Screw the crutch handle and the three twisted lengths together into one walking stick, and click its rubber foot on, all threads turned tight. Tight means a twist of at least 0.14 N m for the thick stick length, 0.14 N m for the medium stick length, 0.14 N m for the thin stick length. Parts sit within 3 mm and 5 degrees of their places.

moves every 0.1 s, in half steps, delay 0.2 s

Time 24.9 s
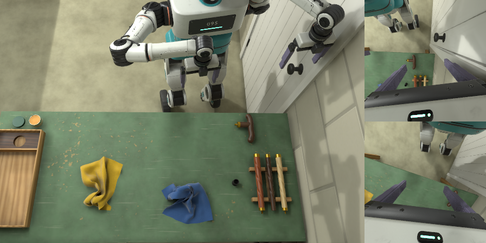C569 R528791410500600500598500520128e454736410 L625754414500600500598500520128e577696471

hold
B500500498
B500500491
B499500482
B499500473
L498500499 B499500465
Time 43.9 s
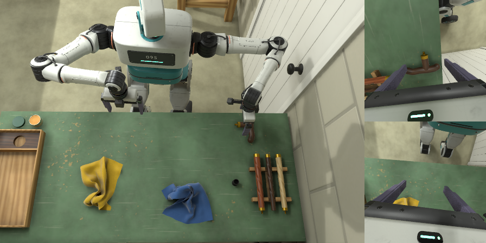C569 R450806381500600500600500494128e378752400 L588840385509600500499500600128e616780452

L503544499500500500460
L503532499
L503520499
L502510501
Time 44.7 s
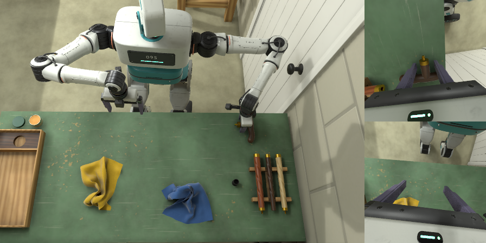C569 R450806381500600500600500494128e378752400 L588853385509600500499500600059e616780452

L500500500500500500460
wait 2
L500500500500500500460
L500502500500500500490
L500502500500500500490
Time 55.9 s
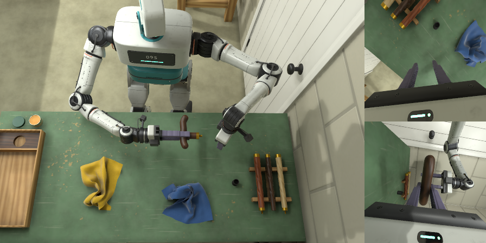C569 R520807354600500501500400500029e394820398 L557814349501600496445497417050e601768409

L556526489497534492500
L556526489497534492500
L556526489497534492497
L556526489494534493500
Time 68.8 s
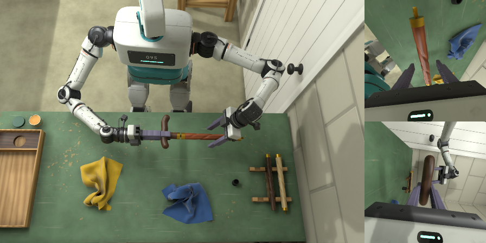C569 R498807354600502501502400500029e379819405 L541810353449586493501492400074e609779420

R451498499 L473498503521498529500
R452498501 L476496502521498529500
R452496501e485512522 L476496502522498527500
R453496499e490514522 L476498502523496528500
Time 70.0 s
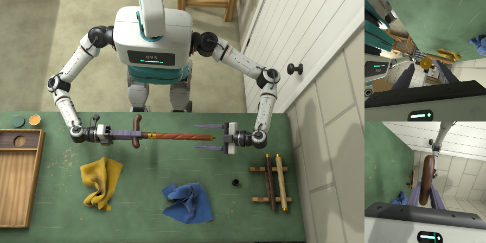C569 R469807353600502501502400500029e366819418 L526808354408536515500540408074e606789416

R475498499 L490496498520486525500
R478498500 L492496499521484523500
R482498502 L494498498520484520500
R487496501 L498498499517488517500
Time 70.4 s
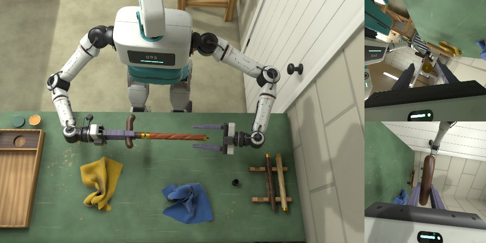C569 R462807353600502501502400500029e365820420 L523807353402515510500555416074e608792420

R492498499 L500498500510492512500
R496498499 L501498498506496507500
R498498499
L497500501500500500500
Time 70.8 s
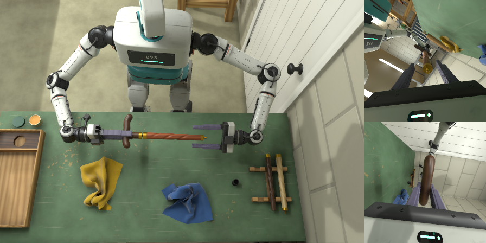C569 R458807353600502501502400500029e364820421 L523806353400501501500565424074e609793424

hold
hold
L501508498499502504466
L500514496500502506460
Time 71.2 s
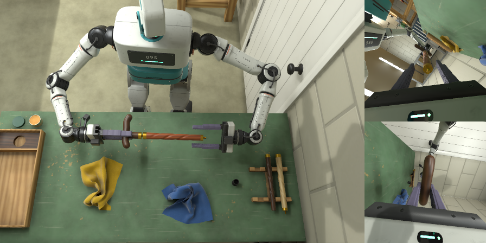C569 R458807353600502501502400500029e364820421 L523806353400500500500566425074e609793424

L497510497500502504460
L498502499491500501460
L500498500452498501460
R500498500508500497500 L502500501414498501480
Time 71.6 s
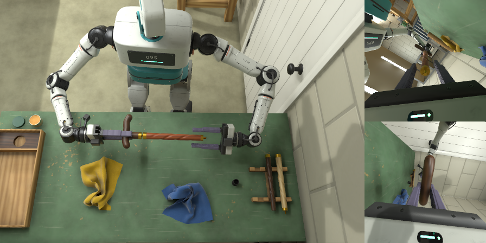C569 R458807353600502501502400500029e364820421 L522808352400497502497565424051e608795423

R500498500544500497500 L500500500397498501500
R499496502582500497500 L500500500392496502500
R499496502599500499500 L499500502392498502500
R499498502601500498500e484472496 L500500500392498502500
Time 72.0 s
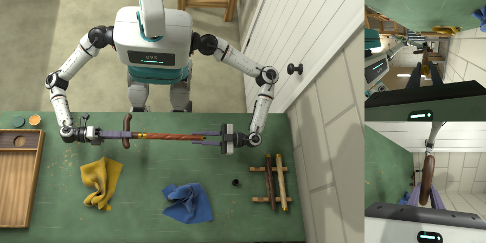C569 R458807353600502501502403477029e363819421 L522808352400497501498506400026e608797423

R500500500603500499500 L500500500392498502500e499508504
R500498500603500501500 L500500500392498502500
R499498502601498500500 L499500502392498502500
R499500502603498501500 L499500502392498502500
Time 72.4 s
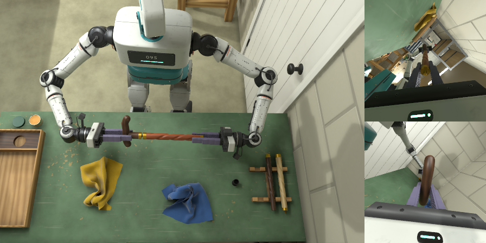C569 R458806353600501500501439420029e360813421 L522808352400497501501439421026e608800424

R499500502603498501500 L502498501390498501500
R500500504603498501500 L502500501390498501500
R499500504603498501500e493470491 L502500501392498502500
R499498504603496501500 L500498500392498502500e494514498
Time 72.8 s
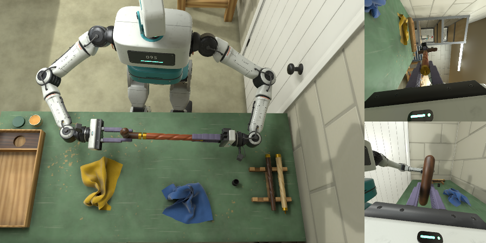C569 R458806353600500499499523403029e357808421 L522808352400497501503400502026e607804425

R499498502603496501500 L500498500392498502500
R499500502601496500500 L502498501392498502500
R499500504601496500500 L502500501392498502500
R499498504596498500500 L502500501392498502500
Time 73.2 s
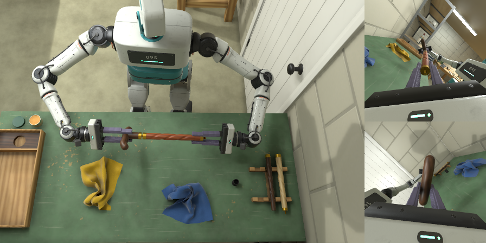C569 R458806353600500499499580439029e356802420 L522808352400497501502426567026e606807425

R499498502559498501500 L500500500392498502500
R497498501520498499500 L500500500392498502500
L500500500392498502500
L502498501392498502500e482530497
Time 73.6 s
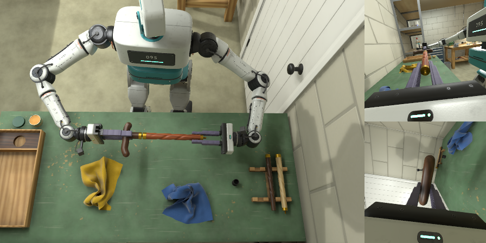C569 R458806353600501500499600499029e355798419 L522808353400498501501499600026e603813426

L502498501392498502500
L502500501400500503513
L502500501439500502500
L502500501478500500500
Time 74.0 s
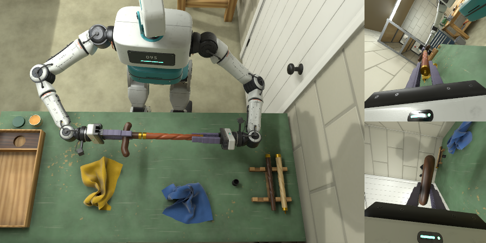C569 R458807353600501500499600500029e355798419 L522808352400498501499579561026e599820426

L502498501
R500496500
hold
hold
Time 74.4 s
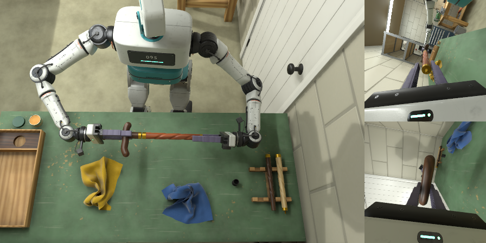C569 R458807353600502501498600500029e355798419 L523808352400498501498589545039e597823425

hold
hold
L500500500543502499500e513482501
L500500500585502500500
L500500500599502499500
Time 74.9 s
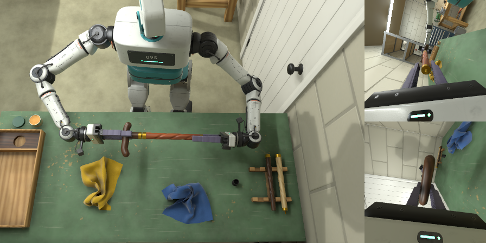C569 R458806353600502500498600500029e355798419 L522808352400498501499587550039e597823425

L499500502601504498500
R500498500 L500498500601504498500
L500500500601502498500
L502500501600502497500
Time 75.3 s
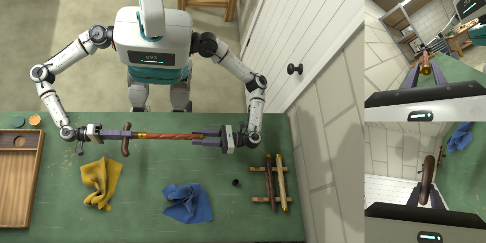C569 R458806353600502500498600500029e355798419 L522808353400498502501529596039e601817425

L502500501599502499500
L500500500601502498500
L500500500601502498500e511470498
L500500500601502498500
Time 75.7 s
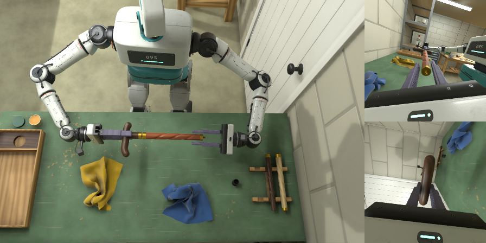C569 R458807353600502500498600500029e355798419 L523808352400497502503463593039e604811425

L500500500601502498500
L500500500599502499500
L500500500599502499500
L500500500601502498500
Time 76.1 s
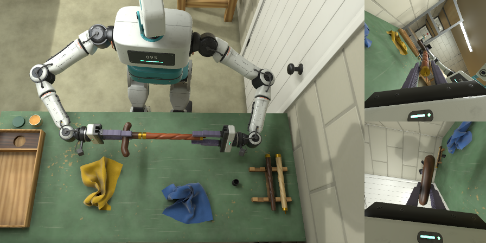C569 R458807353600502500498600500029e355798419 L522808352400497502503405531039e606806425

L500500500601502498500
L499500502601504498500
L499498502601504498500
L500498500600502497500
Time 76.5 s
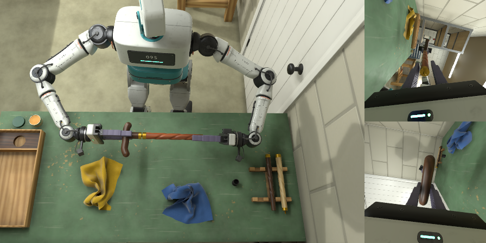C569 R458807353600502500498600500029e355798419 L522808352400497501502410456039e607802424

L500500500600502497500
L500500500601502500500
L500500500601502500500
L500500500601504498500
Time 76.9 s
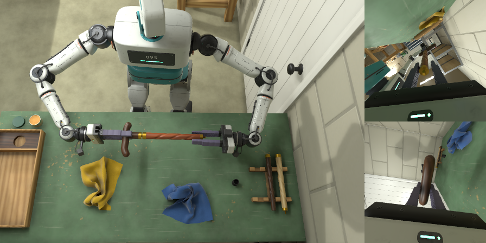C569 R458807353600502500498600500029e355798419 L522808352400498501500466406039e608799424

L500500500601504498500
L500500500601502498500
L502498501601502498500
L500500500601504500500
